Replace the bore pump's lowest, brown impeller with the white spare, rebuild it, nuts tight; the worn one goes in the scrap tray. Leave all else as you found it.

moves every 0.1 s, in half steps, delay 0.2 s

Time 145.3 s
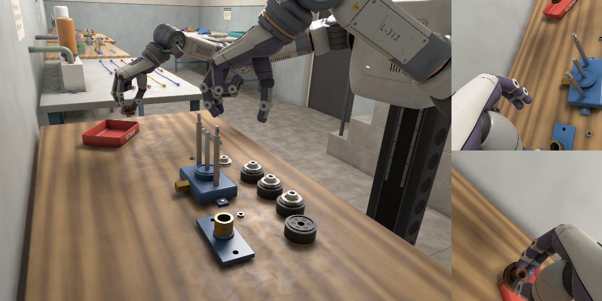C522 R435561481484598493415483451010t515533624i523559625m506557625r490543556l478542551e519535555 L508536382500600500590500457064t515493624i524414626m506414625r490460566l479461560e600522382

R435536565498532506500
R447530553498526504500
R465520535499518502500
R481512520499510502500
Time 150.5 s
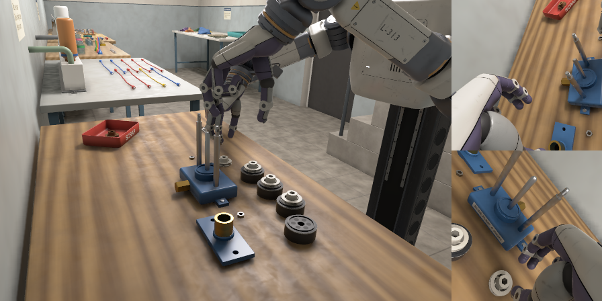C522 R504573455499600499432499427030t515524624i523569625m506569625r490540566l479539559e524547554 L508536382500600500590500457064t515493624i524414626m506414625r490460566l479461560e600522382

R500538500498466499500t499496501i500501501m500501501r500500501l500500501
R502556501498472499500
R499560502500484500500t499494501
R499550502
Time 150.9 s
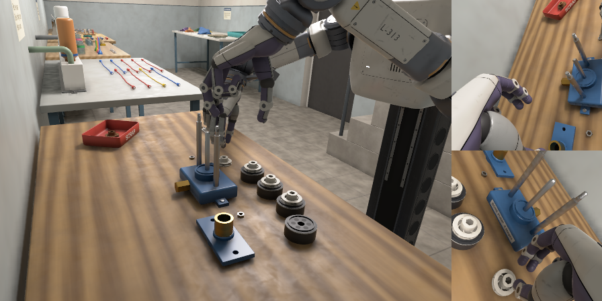C522 R504577455499600499449498414018t516532623i523566625m506565625r490540565l478539559e524546558 L508536382500600500590500457064t515493624i524414626m506414625r490460566l479461560e600522382

R500528500
hold
R500502500
hold
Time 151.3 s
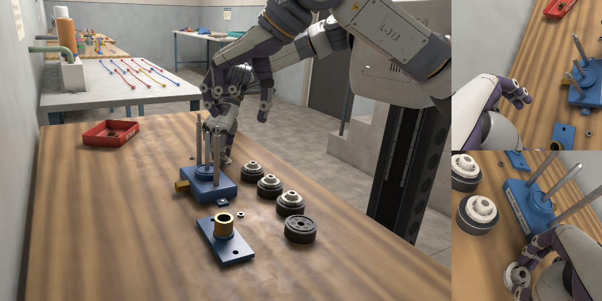C522 R504587455499600499456498410026t515526624i523568626m506567625r490540566l478539560e526549559 L508536382500600500590500457064t515493624i524414626m506414625r490460566l479461560e600522382

Rm501500500
Rt500505500i500494500m500495500
Rm500495500
Rt500505500i500493499m500495500
Rt500499500i500498499m500495500
Rt501506498i500495498m500498499
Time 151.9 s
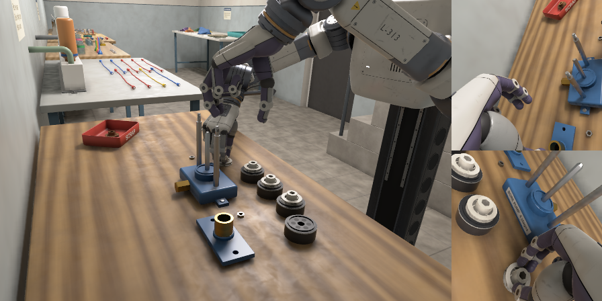C522 R504587455499600498456498410020t515528625i524564626m506563625r490540566l478539560e526549559 L508536382500600500590500457064t515493624i524414626m506414625r490460566l479461560e600522382

Rt502513496i499492498m500497498r500500497l501500497
Rt502519494i498490497m500495497
Ri498489497r500500497
Rr500500497l501501498
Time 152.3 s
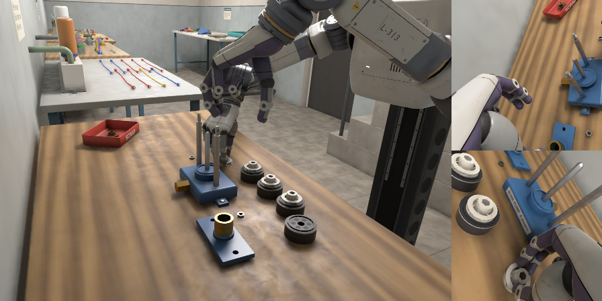C522 R504587455499600499456498410018t514528624i524564626m506559624r490540565l479539559e526549559 L508536382500600500590500457064t515493624i524414626m506414625r490460566l479461560e600522382

Rl501501498
R498486499r500500497l500500498
R500458500r500500497l500500498
R499424497
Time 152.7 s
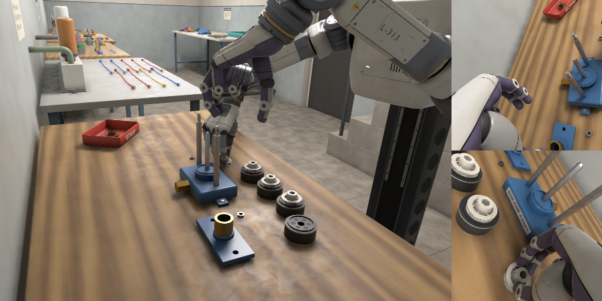C522 R504587455499600499456498410017t514529624i524564626m506559624r490540561l479540555e526549559 L508536382500600500590500457064t515493624i524414626m506414625r490460566l479461560e600522382

R499398493500498500500r500501497l500501498
R497386488500496500500
R495382481500494500500
R493386475500494500500r500501499l500501499
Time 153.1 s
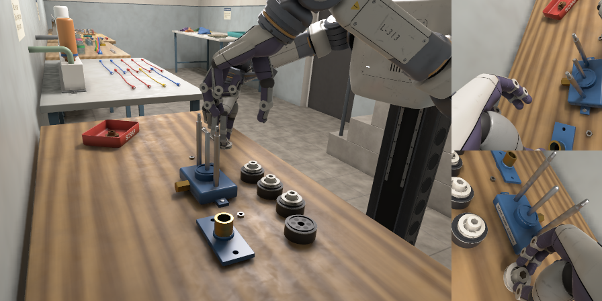C522 R504572454499600498456498410017t514529624i524564626m506559624r490541558l479541553e523545558 L508536382500600500590500457064t515493624i524414626m506414625r490460566l479461560e600522382

R491384470500492500500
R486398457500488500500
R477420431500480500500r499501499
R472450407501474498500
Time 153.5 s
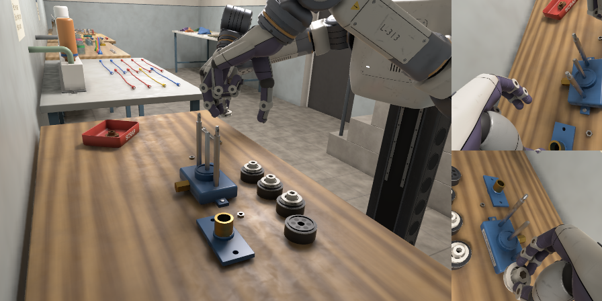C522 R502549449499600498461498408017t514529624i524564626m506559624r490542556l478542551e518536550 L508536382500600500590500457064t515493624i524414626m506414625r490460566l479461560e600522382

R468478393500470500500
R470508398500472500500e504476404
R474538415499476502500
R481556444499484502500
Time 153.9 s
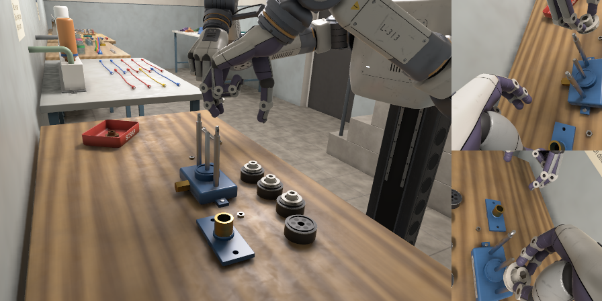C522 R497540431500600499478499403017t514529624i524564626m506559624r490542556l478542551e516528530 L508536382500600500590500457064t515493624i524414626m506414625r490460566l479461560e600522382

R491560475
R498546495
R499524502
hold
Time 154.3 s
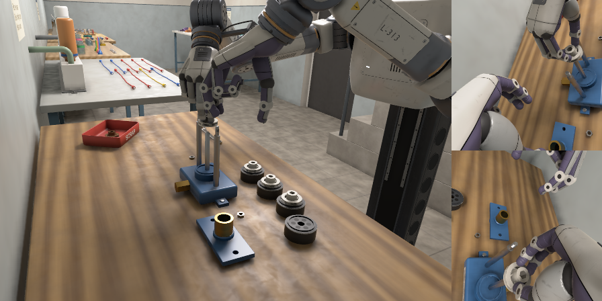C522 R494550421500600499487499401017t514529624i524564626m506559624r490542556l478542551e518529519 L508536382500600500590500457064t515493624i524414626m506414625r490460566l479461560e600522382

hold
hold
R500500500498508499500
R499502497498514499500
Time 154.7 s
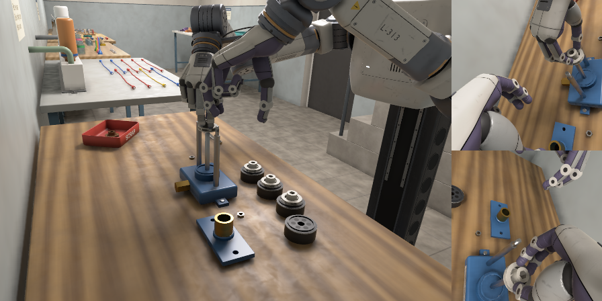C522 R494552422500600499487499401017t514529624i524564626m506559624r490542556l478542551e518530520 L508536382500600500590500457064t515493624i524414626m506414625r490460566l479461560e600522382

R499504497498518499500
R499506497497518501500
R500508500499514502500
R500512500
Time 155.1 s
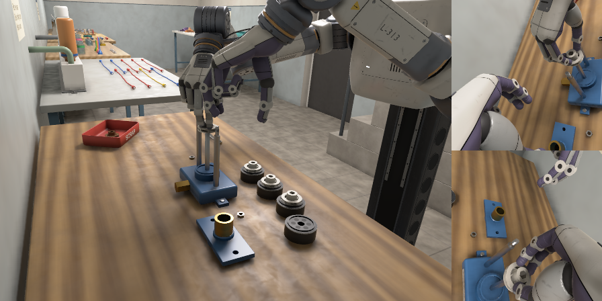C522 R493552421500600497478497403017t514529624i524564626m506559624r490542556l478542551e518531520 L508536382500600500590500457064t515493624i524414626m506414625r490460566l479461560e600522382

R500514500500502500500
R500516500
R500510500
hold
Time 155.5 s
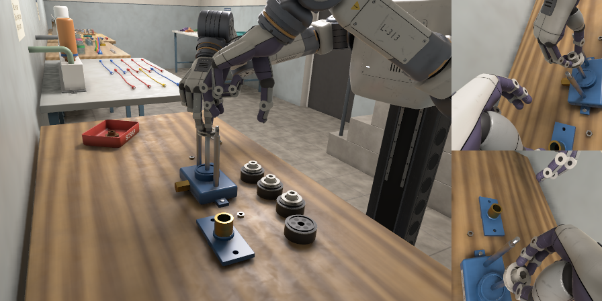C522 R493554421499600497473497404017t514529624i524564626m506559624r490542556l478542551e518532521 L508536382500600500590500457064t515493624i524414626m506414625r490460566l479461560e600522382

R498504499
hold
hold
R500518500503498499500t503520494i498488496m499495498r500501500
R500534500505494498500i498487496
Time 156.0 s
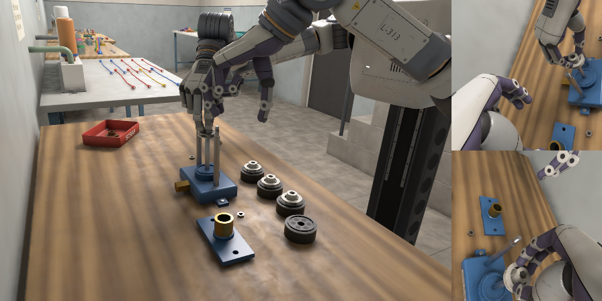C522 R493555421499600497473497404017t514529624i524564626m506559624r490542556l478542551e518533522 L508536382500600500590500457064t515493624i524414626m506414625r490460566l479461560e600522382

R500548500507492499500
R500552500507494499500
R502560501505496498500
R502564501
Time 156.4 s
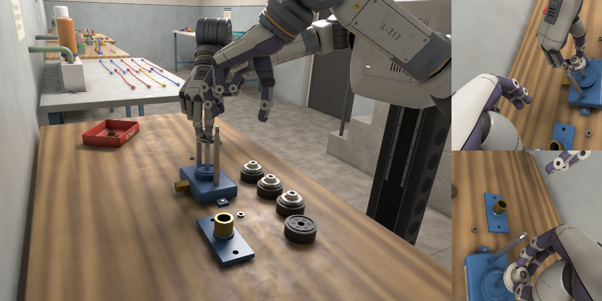C522 R493559421499600499477499403017t514529624i524564626m506558624r490543556l478542551e519534521 L508535383500600500590500457064t515493624i524414626m506414625r490460566l479461560e600522382

R502564501
R502564501
R502564501
R502564501
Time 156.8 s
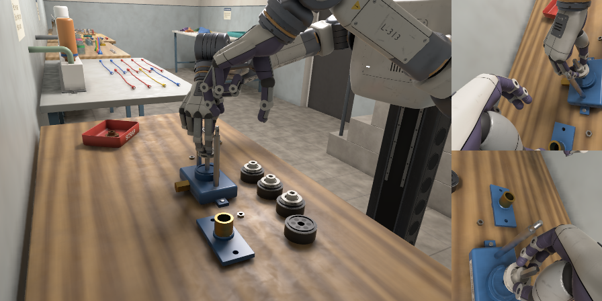C522 R493567421500600500477500403017t514529624i524564626m506558624r490543556l478542551e520538521 L508536383500600500590500457064t515493624i524414626m506414625r490460566l479461560e600522382

R502560501
R502554501
R502542501
hold
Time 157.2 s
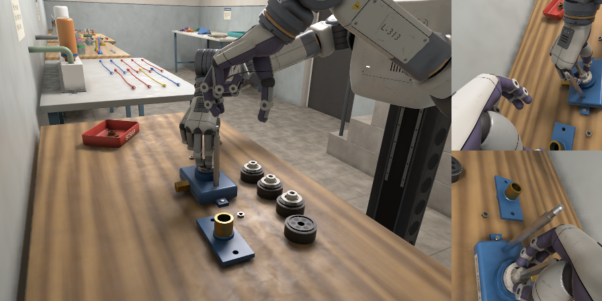C522 R493576421500600500477500403017t514529624i524564626m506558624r490543556l478542551e521542521 L508535383500600500590500457064t515493624i524414626m506414625r490460566l479461560e600522382

hold
hold
R501524503t503519494i498490497m500497499
R501514503t502511497i499495498m501502500r500498504l501498502
R501504503t502501499i499502499m501508501r500497508l501498506
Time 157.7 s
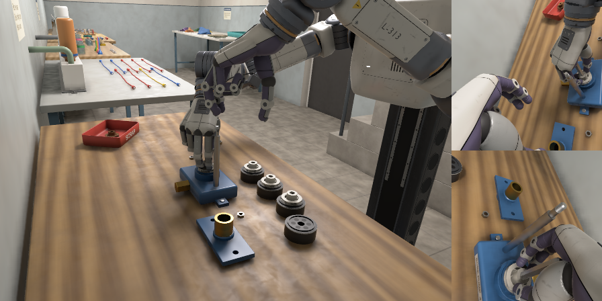C522 R493576421500600499477499403017t514528624i524563626m506558623r490543556l478542551e522543522 L508535383500600500590500457064t515493624i524414626m506414625r490460566l479461560e600522382

R501492503t501498500i500504500m501509502r500499505l501498507e494486499
R502472501t502497500m500508502r500500503l500499505
R500448500i500502500r500500502l500500502
R500420500t500499500m500501500l500500501
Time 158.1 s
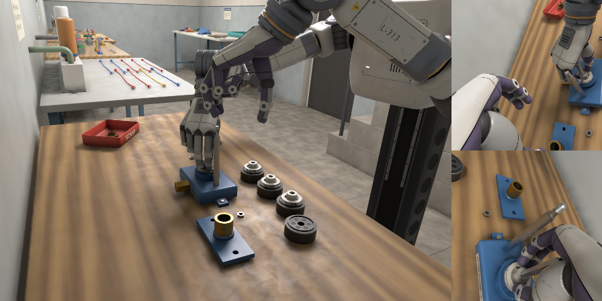C522 R494575421501600501478501403023t515528624i524566625m507566625r490541563l479539558e521542522 L508536382500600500590500457064t515493624i524414626m506414625r490460566l479461560e600522382

R500400500r500500502
R500390500r500500502
R507392503
R531410513
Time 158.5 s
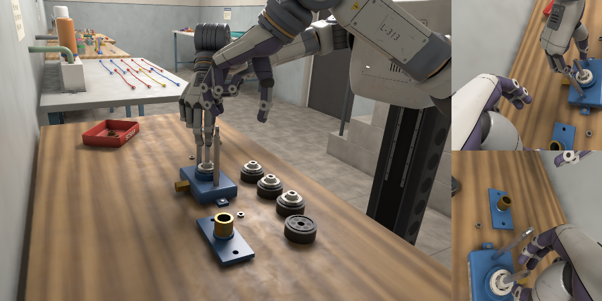C522 R494559421500600501478501403026t515526624i524568625m507568625r490541565l478539559e519535521 L508536382500600500590500457064t515493624i524414626m506414625r490460566l479461560e600522382

R561438526500502500500
R581478539497504501500e492506549
R590512543
R580552537498502499500
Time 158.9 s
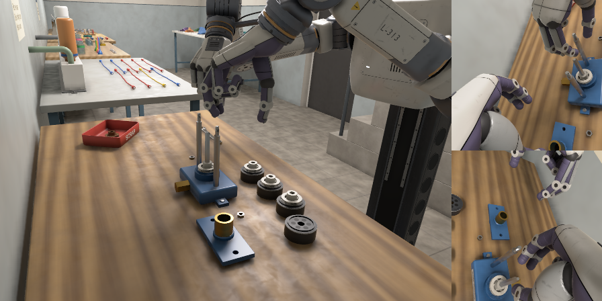C522 R501543425500600500477500403026t515526624i524568625m507568625r490540566l479539559e517528521 L508536382500600500590500457064t515493624i524414626m506414625r490460566l479461560e600522382

R564578528498502499500
R546592520
R536590518
R526570511
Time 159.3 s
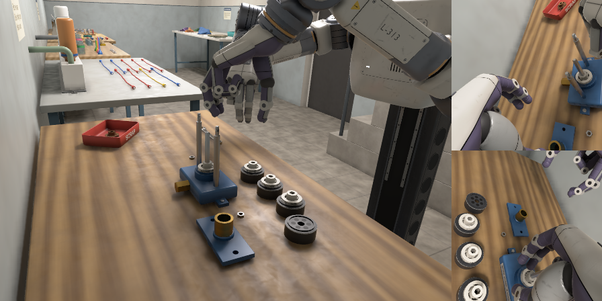C522 R516553431499600498475498403026t515526624i524568625m507568625r490540566l479539559e517535531 L508536382500600500590500457064t515493624i524414626m506414625r490460566l479461560e600522382

R517550507
R507526503
hold
hold
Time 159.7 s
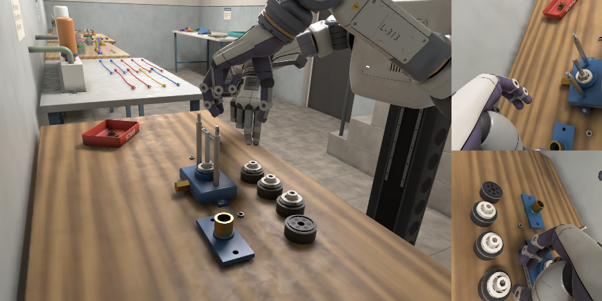C522 R521566434500600498475498403026t515526624i524568625m507568625r490540566l479539559e520543536 L508536382500600500590500457064t515493624i524414626m506414625r490460566l479461560e600522382

hold
R500518500
R502538501
R502558501498500499500
R500560500
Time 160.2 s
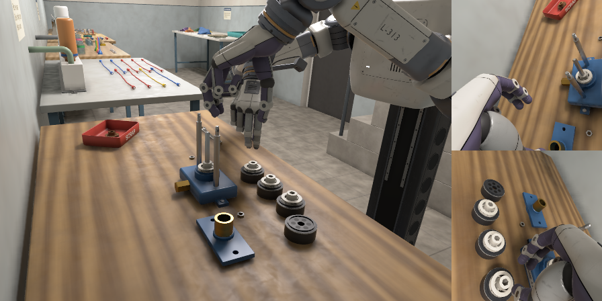C522 R521569434500600498475498403026t515526624i524568625m507568625r490540566l479539559e521544537 L508536382500600500590500457064t515493624i524414626m506414625r490460566l479461560e600522382

R499554502
R500538500
R500520500
hold
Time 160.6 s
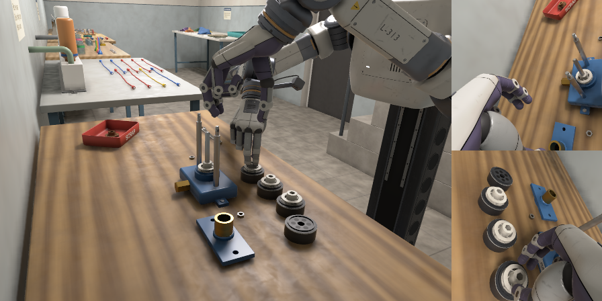C522 R521579434500600498475498403026t515526624i524568625m507568625r490540566l479539559e523549539 L508536382500600500590500457064t515493624i524414626m506414625r490460566l479461560e600522382

hold
hold
Rt500504500i500491500m500495500
hold
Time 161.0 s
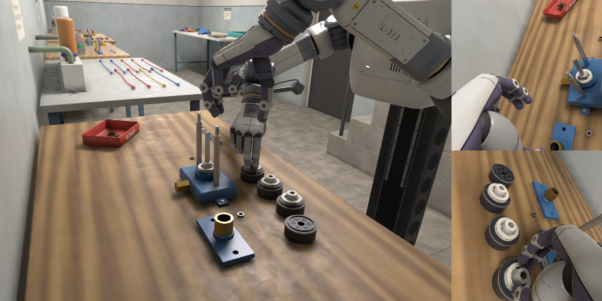C522 R521581434500600497475498403026t515526624i524568625m507568625r490540566l479539559e524551539 L508536382500600500590500457064t515493624i524414626m506414625r490460566l479461560e600522382

Rt500504500i500495500m500495500
Rt500504499m500498499
Rt501510497i499497498m499496498r500500498l500500498
Rt501514496i499494498m499495498r500500497l501500497
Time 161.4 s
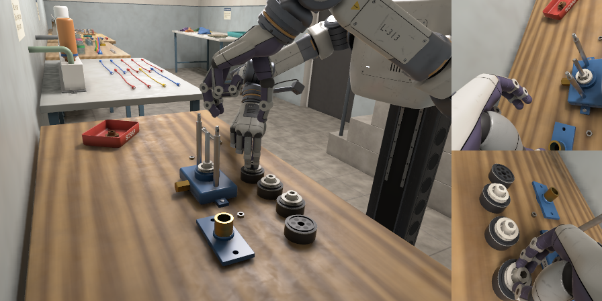C522 R521581434500600497475498403017t515529624i524561625m507562625r490540566l479539559e524550539 L508536382500600500590500457064t515493624i524414626m506414625r490460566l479461560e600522382

Rr500500497
Rt501514496i499493498m500494498r500500497l501501497
R500486500r500500497
R497458501t502515496i498492498m500493498r500500497l500500498
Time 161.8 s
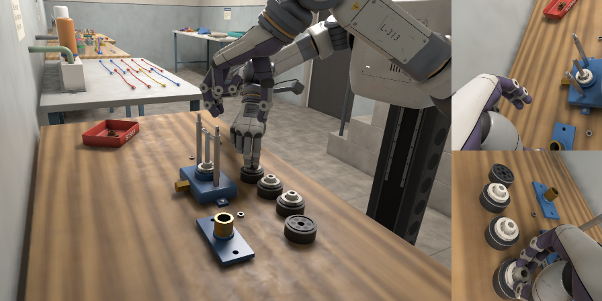C522 R521581434500600498475498403015t515531624i524561625m506562625r490540563l479539556e524550539 L508536382500600500590500457064t515493624i524414626m506414625r490460566l479461560e600522382

R489426506t502516495r500500497l500500498 L503502512
R477404512t502517495l500501498e475448498 L510506537500498500500
R466394518i499493497m500493497r500501497l500501498 L518512569500496500500
R460392522502500501500t500510497i500495498m500495498 L525518598500496500500
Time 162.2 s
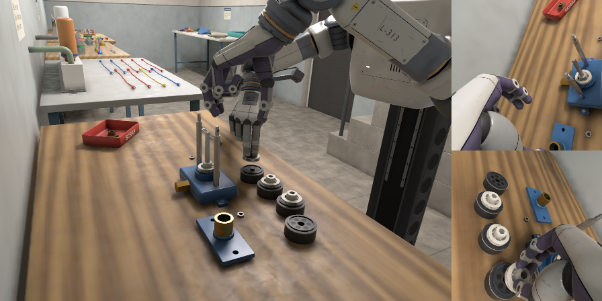C522 R520571434500600497475497403011t515533624i523559625m506560625r490540559l479540553e522547539 L508536384500600500590500457064t515493624i524414626m506414625r490460566l479461560e600523382

R454396526l500501499 L530520611500496500500e518546499
R447398527i499495499r500501499l500501499 L532524618500496500500e509538504
R436412533501502498500 L530534613500496500500
R422432540 L526552607501496498500
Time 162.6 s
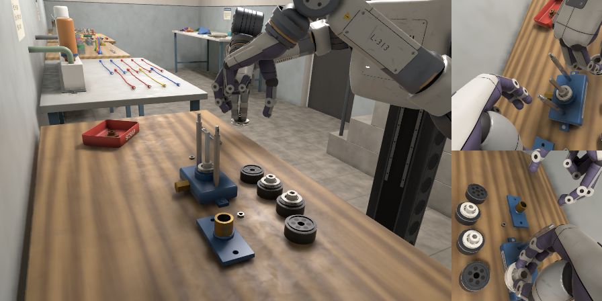C522 R511551439499600498475498403011t515533624i524559625m506560625r490541557l478541551e517536539 L513539403500600500592500460064t515493624i524414626m506414625r490460566l479461560e603531382

R408454547r499501499 L522574590
R400470550502502501500 L517594571501498498500
R402480549t500511497m500494498 L515602556500498500500
R408484547t501512496i499494497m500493497 L512602547
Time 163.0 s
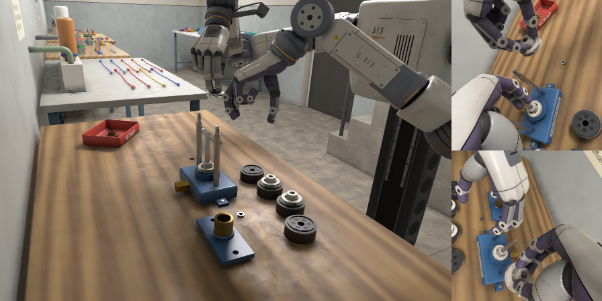C522 R495538447500600498474499403011t515533624i524559625m506560625r490542556l478542551e515528542 L518551423500600500592500462064t515493624i524414626m506414625r490460566l479461560e605541384

R422486540t501514496i499493498 L511588540502498501500
R443490530t501515495m499492496 L509566530
R467494516502502501500m499492497 L505538518
R486498507t501510497i499496498m500495498r500501500
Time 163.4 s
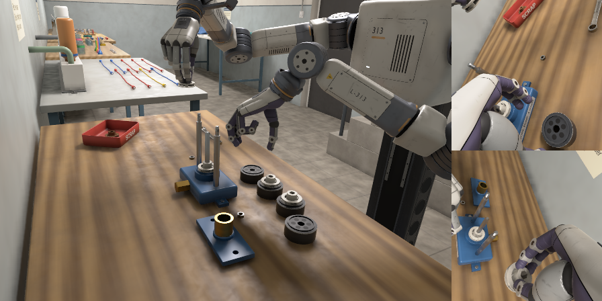C522 R478535456500600499473499404011t515533624i524558625m506560625r490543556l478542551e515525545 L521569432500600500593500463064t515493624i524414626m506414625r490460566l479461560e610552388

L500504500
hold
hold
L499518502
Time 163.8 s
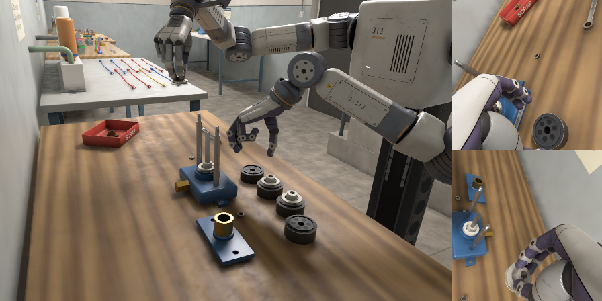C522 R475534458500600500473500404011t515533624i524559625m506560625r490543556l478542551e515523545 L521573433500600500593500463064t515493624i524414626m506414625r490460566l479461560e611555389

L499538502
L500556500498500499500
L500560500
L500552500
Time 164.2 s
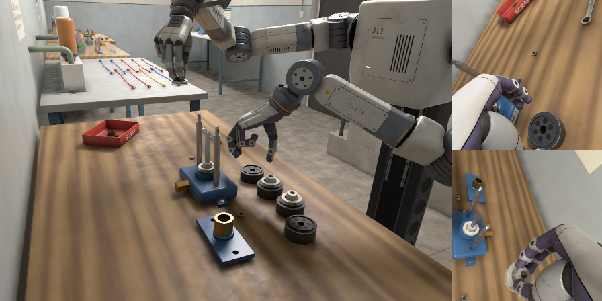C522 R475534458500600500473500404011t515533624i524559625m506560625r490543556l478542551e515523545 L521578433500600500593500463064t515493624i524414626m506414625r490460566l479461560e612557389

L500538500
L500520500
hold
hold
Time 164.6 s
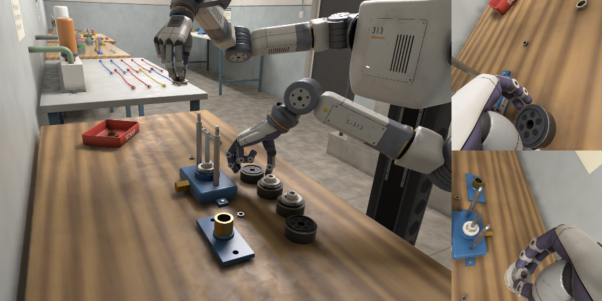C522 R475534458500600500473500404011t515533624i524559625m506560625r490543556l478542551e515523545 L521587433500600500593499463064t515493624i524414626m506414625r490460566l479461560e614561391

hold
Lt500495500i500510500m500505500
hold
Lt500495500i500504500m500505500
Lt500501500m500505500
Lt500499500i500502500m500501500
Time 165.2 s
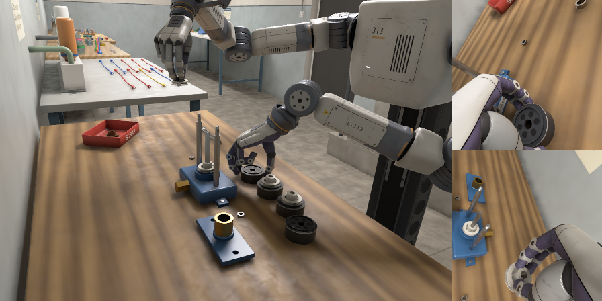C522 R475534458500600500473500404011t515533624i524559625m506560625r490543556l478542551e515523545 L521587433500600499593500463056t515490624i524421626m506418625r490460566l479461560e615561391

Lt500491499i499507499m500503499r500500499l500499499
Lt501481498i499510498m500506498r500500497l501500497
Lt502477497i499512498m500509498l501500497
Lr500500497l501500497
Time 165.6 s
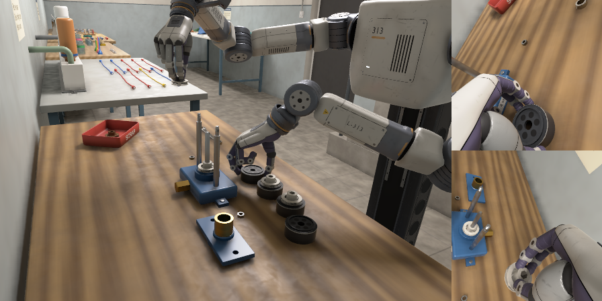C522 R475534458500600500473500404011t515533624i524559625m506560625r490543556l478542551e515523545 L521587433500600499593500463053t515489624i524422626m506421625r490460565l479461559e615561391

Lt502477497i499513498m500510498r500500497l501500497
L500486500r500500497
L500460500r500500497l500500498
L496426498
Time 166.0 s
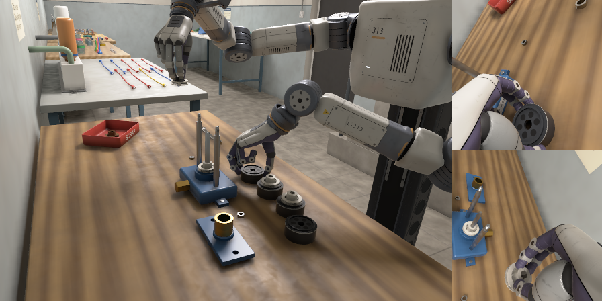C522 R475534458500600500473500404011t515533624i524559625m506560625r490543556l478542551e515523545 L521587433500600499593500463051t515488624i524422625m506422625r490460561l479461555e615561391

L493402497r500499497l500499498
L487390494
L481388494
Ri499496499m499494497 L473388491r499499499l500499499
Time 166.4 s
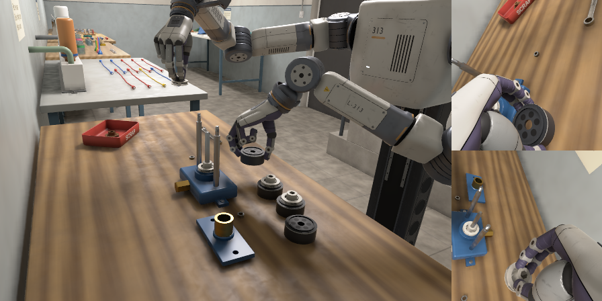C522 R475534458500600500473500404011t515533624i524559625m506560625r490543556l478542551e515523545 L520572433500600499593500464051t515488624i524422625m507422625r491460558l479460553e611556389

L471388487
L458398482
L439414474i498513498r500499499l500499499
L419444465
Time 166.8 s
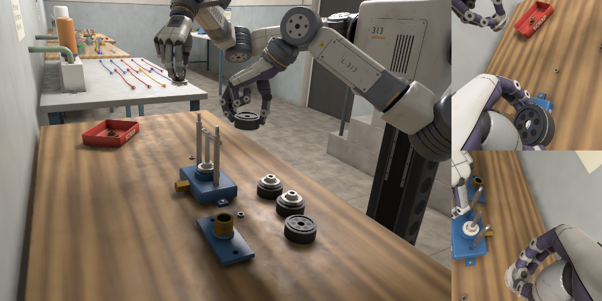C522 R475534458500600500473500404011t515533624i524559625m506560624r490543556l478542551e515523545 L515550431500600500593500463051t515488624i524422625m507422625r490459557l479459552e602544389

L405476459
L416518462
L444556474
L475576487
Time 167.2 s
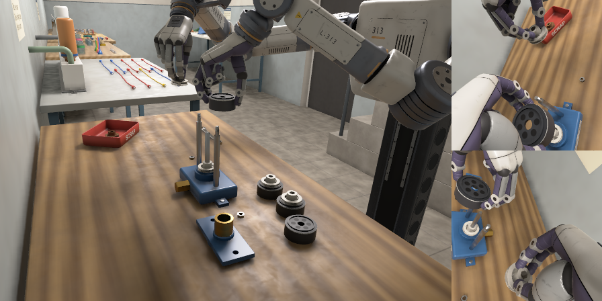C522 R475534458500600500473500404011t515533624i524559625m505560624r490543556l478542551e515523545 L499541424501600500593499463051t515488624i524422625m506422625r490458556l478458551e592530394

L492570494
L499546497
hold
hold
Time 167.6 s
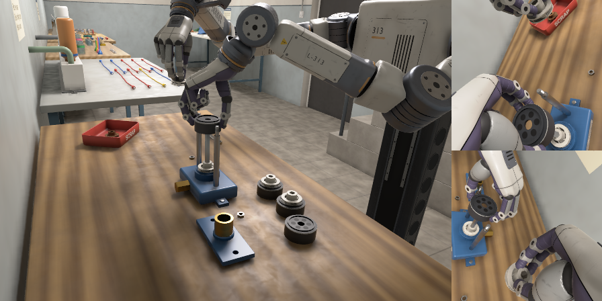C522 R475534457500600500473500404011t515533624i524559625m505560624r490543556l478542551e515523545 L494553421501600500593499463051t515488624i524422625m506422625r490458556l478458551e590533398

hold
hold
L499520502
L497538501499500497500
L497550501
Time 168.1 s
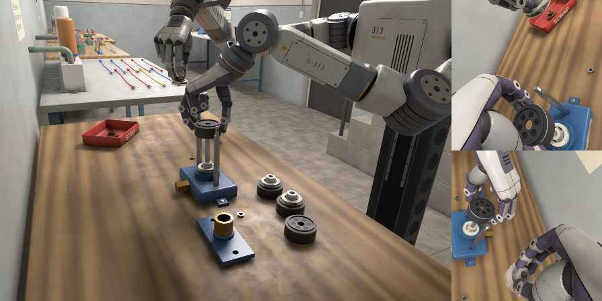C522 R475534458500600500473500404011t515533624i524559625m505560624r490543556l478542551e515523545 L494555421500600499593500463051t515488624i524422625m506422625r490458556l478458551e590535398

L497550501
L499554502e512522498
L502554501
L500550500
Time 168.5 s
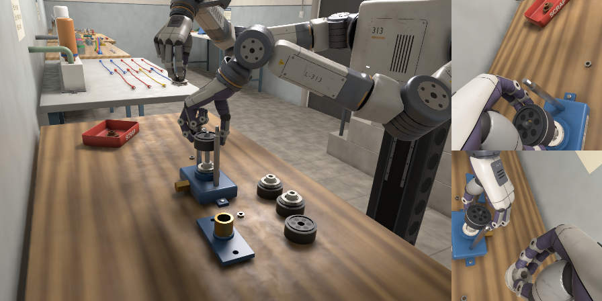C522 R475534458500600500473500404011t515533624i524559625m505560624r490543556l478542551e515523545 L493563421501600499593498463051t515488624i524422625m506422625r490458556l478458551e591538399

Rt500509498 L500546500
L500538500
L500528500
L500516500
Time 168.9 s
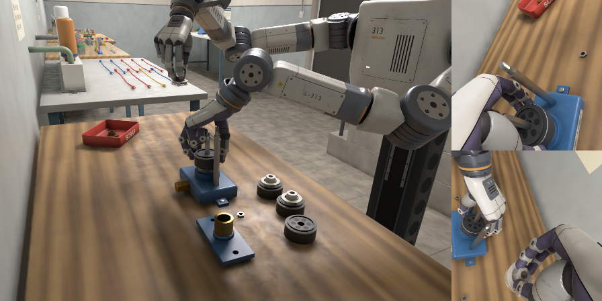C522 R475534458500600500473500404011t515533624i524559625m505560624r490543556l478542551e515524545 L493573422501600499593498463051t515488624i524422625m506422625r490458556l478458551e593542399

Lt503477496r500499500
hold
hold
L500504500t501488499i499506499m500505499
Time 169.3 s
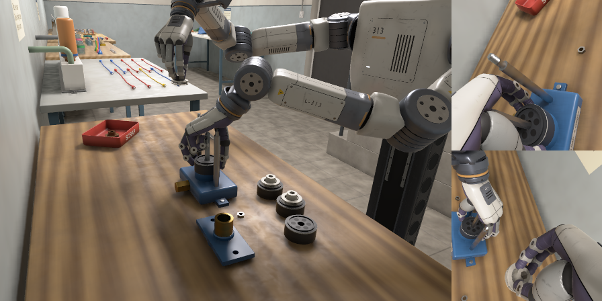C522 R476534458500600500473500404012t515533624i524558625m505560624r490543556l478542551e515523545 L493576422501600499593499463051t515488624i524422625m506422625r490458556l478458551e593544400

Rt500510497m500495498 L500500500t499500500i500500501m500500501r500501500
L500498500t500502500i500498500m500498500
L500494500t500504500i500496500m500496500
L501474498t500505500i500493500m500493500r500501502l500501501
L500450500t500503500i500494500r500502503l500502505
L500420500t501500500m500497500r500501506l500501504
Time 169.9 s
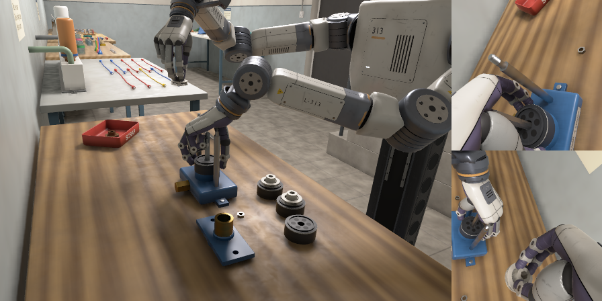C522 R475534458500600500473500404012t515533624i524558625m506560624r490543556l478542551e515524545 L493575422501600499593498463058t515492624i524419626m506419625r490458556l478458551e593544400

R501500498 L500402500t500499500l501502504
R508502482498498499500 L500390500r500500503l501501504
R518506462498496499500 L502390494t500499500r500500502l501501504
R532510435500492500500 L510404472500502500500r500500502l500500502
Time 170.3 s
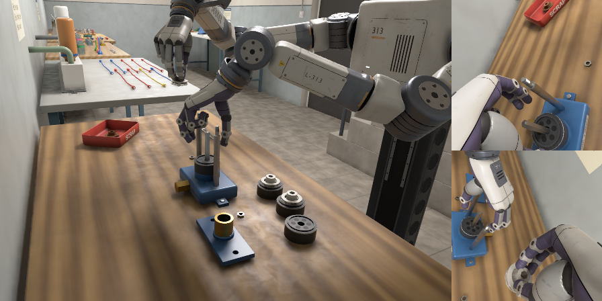C522 R475534457500600500473500404012t515533624i524558625m506560624r490543556l478542551e515523545 L493559421501600499593499464064t515493624i524414626m506414625r490460562l479461556e591538398

R541514420500490500500 L520426443r500500502l500500501
R547514407499490502500e501498437 L530452415502504501500r500500502l500500501
R550516404497490501500 L536472400502504501500
R549514406497490501500 L538482397502506501500
